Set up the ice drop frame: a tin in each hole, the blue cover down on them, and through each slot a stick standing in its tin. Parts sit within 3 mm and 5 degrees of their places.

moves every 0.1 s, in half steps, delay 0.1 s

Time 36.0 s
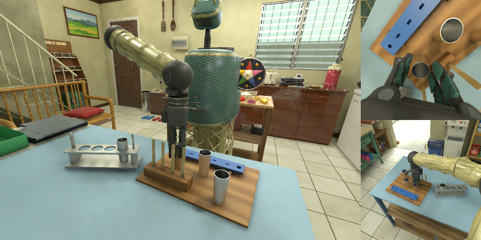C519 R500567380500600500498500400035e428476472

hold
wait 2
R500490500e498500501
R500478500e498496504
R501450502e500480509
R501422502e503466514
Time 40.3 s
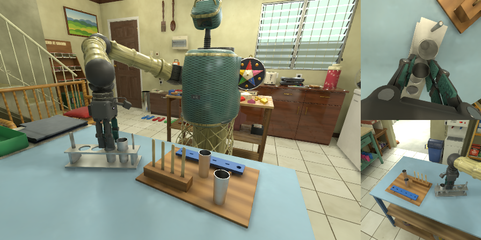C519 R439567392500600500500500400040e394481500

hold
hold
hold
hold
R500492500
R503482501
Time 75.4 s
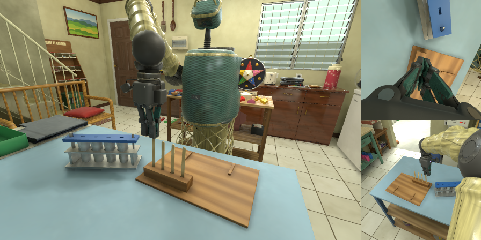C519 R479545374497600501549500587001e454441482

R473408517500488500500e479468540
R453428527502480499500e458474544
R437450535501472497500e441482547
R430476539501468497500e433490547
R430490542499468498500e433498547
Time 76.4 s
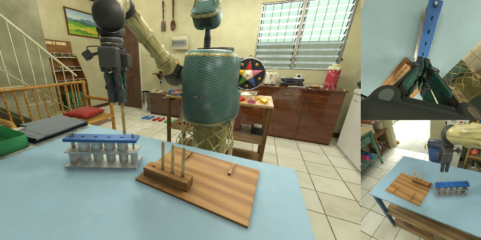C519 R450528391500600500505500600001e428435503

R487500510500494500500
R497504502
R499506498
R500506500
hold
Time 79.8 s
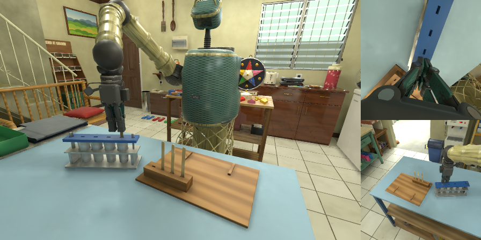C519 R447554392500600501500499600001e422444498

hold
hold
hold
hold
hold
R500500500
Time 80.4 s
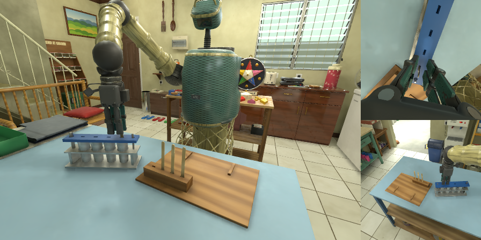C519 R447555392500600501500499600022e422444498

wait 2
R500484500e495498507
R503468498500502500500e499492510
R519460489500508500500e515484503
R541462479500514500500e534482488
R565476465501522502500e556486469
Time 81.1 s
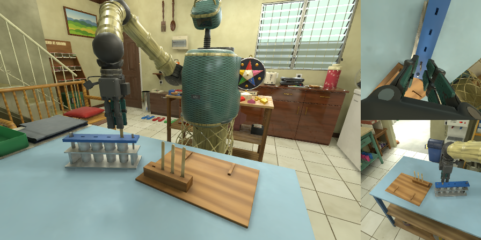C519 R450548391501600500504500600022e423443499

R584490453499530503500e575492450
R594500447499534503500e585498443
R596500446499534503500e589502443
R591502449501532502500e587508446
R584506453501530502500e578512451
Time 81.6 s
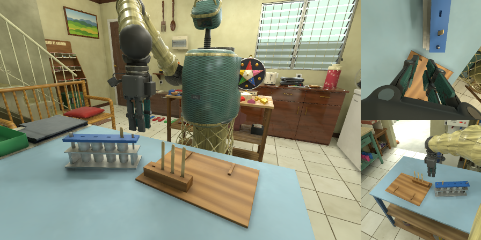C519 R475546377498600501535500594022e448441484

R566508463499524503500e561514461
R547506473498518501500
R527502487500510500500
R510500494500504500500
R503502498
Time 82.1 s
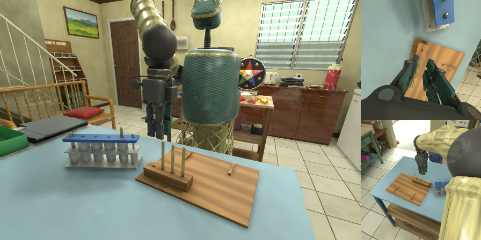C519 R486548370497600502548500587022e459444477

hold
hold
hold
R498506501
R498516501
R497524499
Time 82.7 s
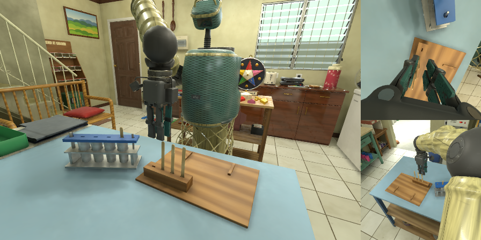C519 R486549370497600502548500588022e459445476

R499528498
R500526500
R501522502
R501514502
R500506500
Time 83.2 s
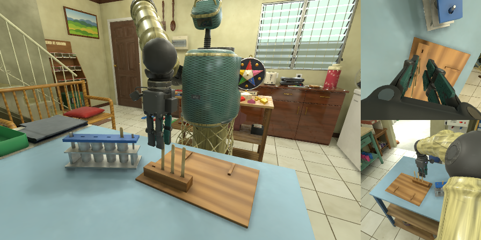C519 R486555370497600502548500588022e459447475

R500502500
R500500500500500500478
hold
hold
hold
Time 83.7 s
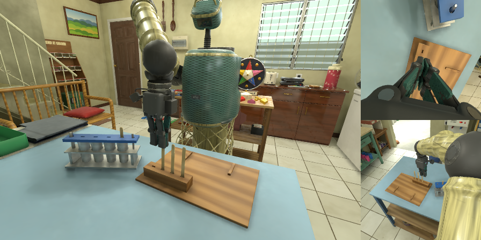C519 R486556370497600502548500588001e459447475

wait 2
R500490500
R503476501e495492507
R501448502e493482516
R495422503500498500500e495472524
R476408511500492500500e484466537
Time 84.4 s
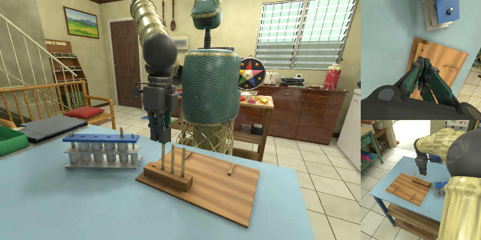C519 R486550370497600502548500588001e458445476

R456408520499486498500e467464546
R433428531499482498500e448470550
R415450537499478498500e435478551
R410474540502476499500e428490548
R410488540502474499500e427496546
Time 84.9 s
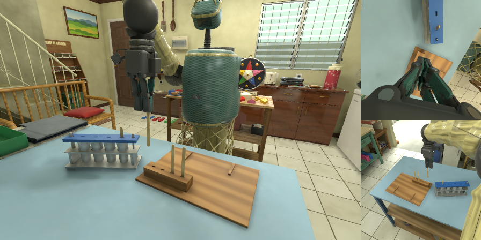C519 R470529377498600500534501594001e444436491

R410500540500474500500e429502545
R410500540499476498500e430504547
R414500539501476497500e433508545
R419500536502476499500e439510542
R432500529500480500500e451510535
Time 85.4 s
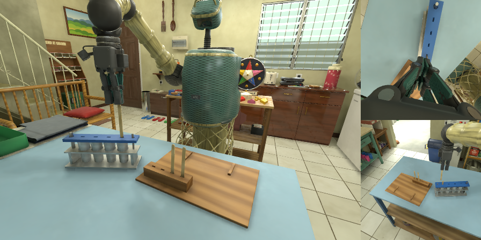C519 R448528387500600500513500599001e428437501

R448500522500486500500e465506527
R469500515501492502500e479504516
R486502508501496502500e490502506
R497504502e497502502
R500506500e499502498
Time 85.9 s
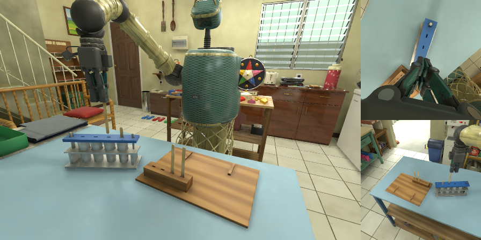C519 R435529392500600500500500600001e419439508

Re501502497
R500502500
hold
hold
R502500499
R502504499
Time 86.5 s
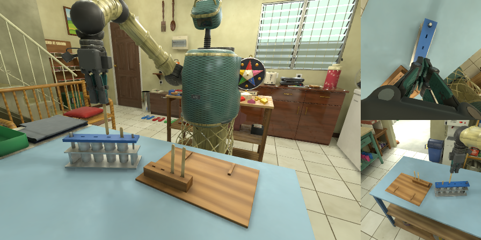C519 R435530392500600500501500600001e419439507

R503506501501498497500
R501508502
R500510500
R502510499
R502510499
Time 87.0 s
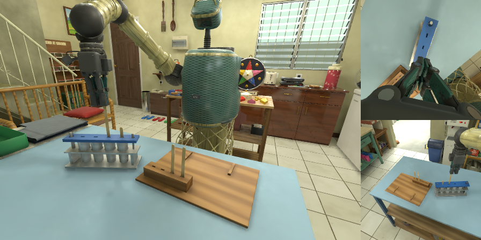C519 R435532392501600500500500600001e418440507

hold
hold
hold
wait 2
R500508500
R500520500
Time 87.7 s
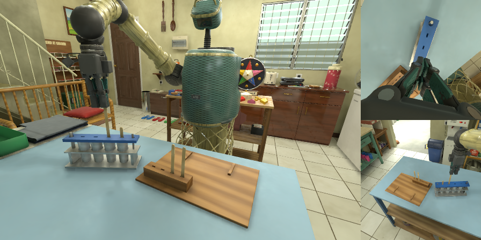C519 R435533392501600500500500600001e418440506

R500538500
R502552499e493518488
R502562499e491522484
R500564500e491522484
R500554500e494518485
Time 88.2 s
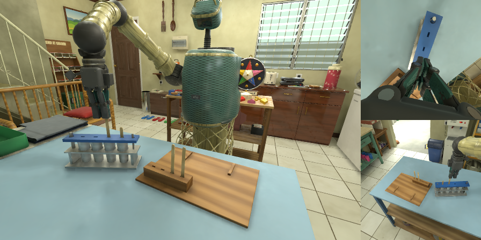C519 R435546392501600500500500600001e417445503

R501544502e496516489
R503528501e498510492
R502516499e498506497
R500506500e499502498
R500504500500500500516e500502500
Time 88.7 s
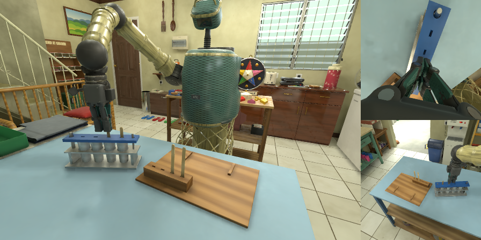C519 R436554392501600500500500600001e416447501

R500502500e500502500
hold
hold
hold
hold
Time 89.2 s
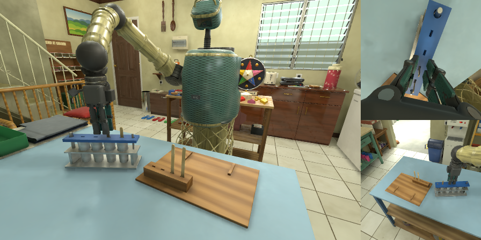C519 R435555392501600500500500600022e416448501

hold
R503484501
R508468498500502500500
R526454490501506502500
R545452479501512502500e534478488
R567468469499516503500e546484472
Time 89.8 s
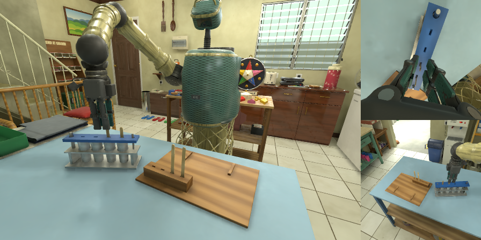C519 R439548391501600500503500600022e421444500

R582488463499520503500e558490460
R589498459501522502500
R591498458500522500500
R592498459498522501500e568498454
R590500460499522503500e568502454
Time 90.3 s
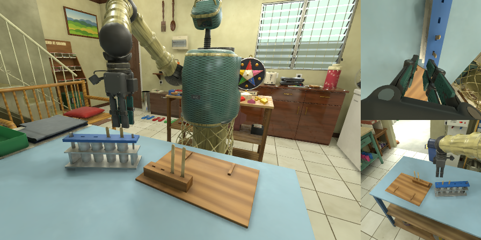C519 R459545381499600501520499598022e435442491

R588502460501522502500e573506454
R589506459500522500500e574510456
R586508461500520500500e569514459
R577508466499518503500e563516462
R562508472498516501500
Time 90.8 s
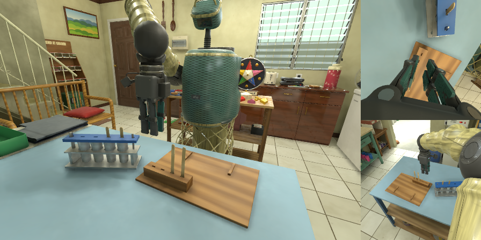C519 R485546370497600502541500591022e458445476

R546510481500512500500
R524506489500506500500
R510504494
R503502498
hold
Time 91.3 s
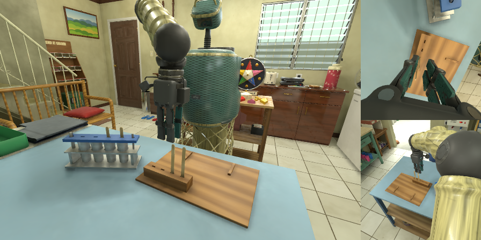C519 R494548366497600502548500588022e464447473

hold
R498506501
R498516501
R498524501500502500500
R500528500
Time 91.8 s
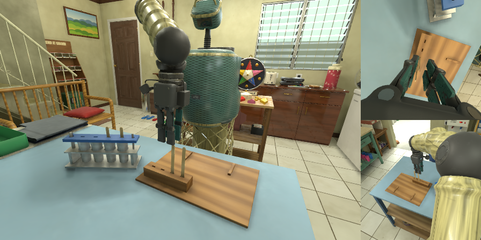C519 R494551366497600502548500588022e464448472

R501526502
R501522502
R500512500
R500506500
hold
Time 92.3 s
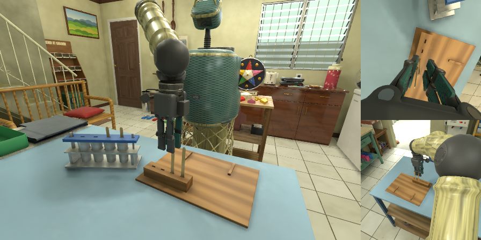C519 R494556366497600502549500587022e464450471

R500500500500500500478
R500500500
hold
hold
hold
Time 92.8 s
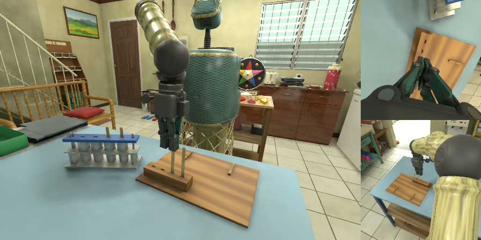C519 R494556366497600502549500587001e464450471

hold
R500492500e494500501
R500478500e494496506
R502450499e500484512
R503422501e504472519
R499402503e503466526
R490396506500498500500e498466529
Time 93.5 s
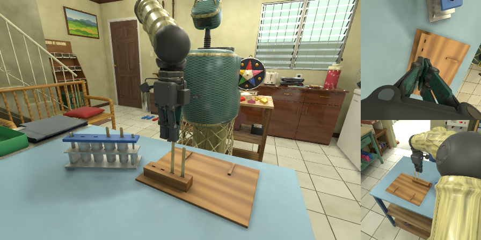C519 R494543366497600501549500587001e464444475

R467400512500492500500e480464534
R444412523500488500500e461466541
R423434530499484498500
R412458536501482497500
R408478536502482499500e432488543
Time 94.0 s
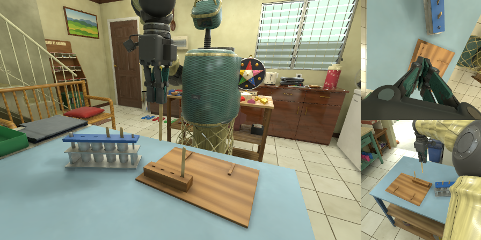C519 R480521371498600500539501592001e453436487

R408492536500482500500e430496539
R408500536500482500500e431498541
R408500536500482500500e433500540
R410498535500480500500e435504539
R410500535502480499500
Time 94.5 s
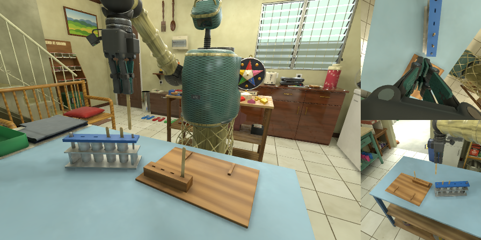C519 R455519381498600500523501597001e434435498

R408500536501482497500
R410500535500482500500e440510541
R417500533500482500500
R426502528500484500500
R445514520500490500500
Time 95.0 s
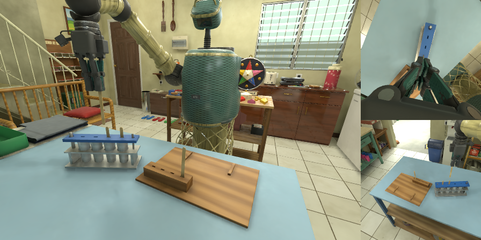C519 R431519390500600500505500600001e419438509

R464526513500494500500
R482536508e480518502
R492538502500498500500e485518497
R498534501e492512493
R502524499e497506495
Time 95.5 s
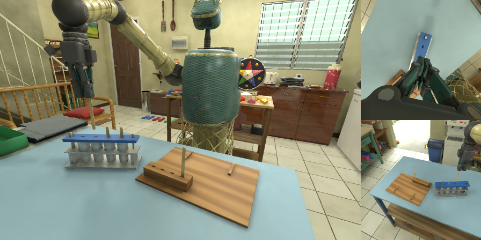C519 R424527392501600500501500600001e414442510

R503512501e498504497
R502506499
R500502500
hold
hold
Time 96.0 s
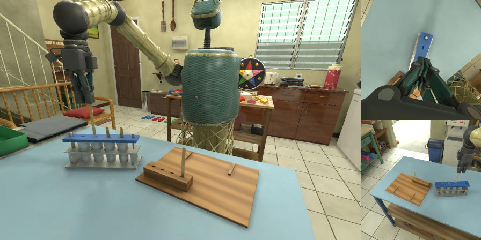C519 R424530392500600500501500600001e414442509

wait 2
R502502499
R504504500503500501500
R504508500
R502510499
R500510500
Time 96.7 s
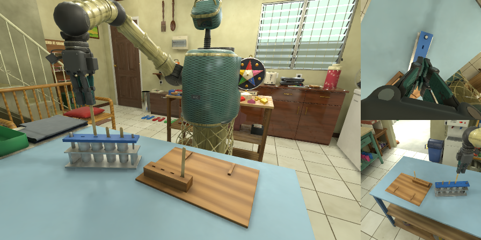C519 R424531392500600501501499600001e414442509

R500510500
R501508502
hold
hold
R500498500
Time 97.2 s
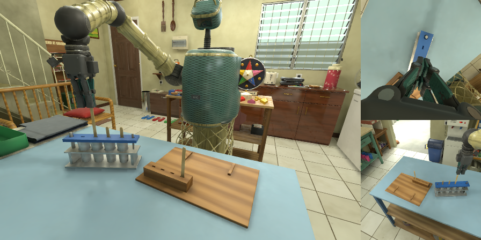C519 R424533393500600501501499600001e414443508

hold
R502504499
R502512499
R500528500
R500544500e487518493
R500556500
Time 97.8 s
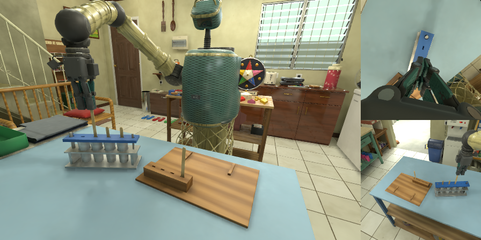C519 R424537393500600501501499600001e413445507

R500564500
R502562499
R502550499
R500534500e490516494
R499522503e490512499
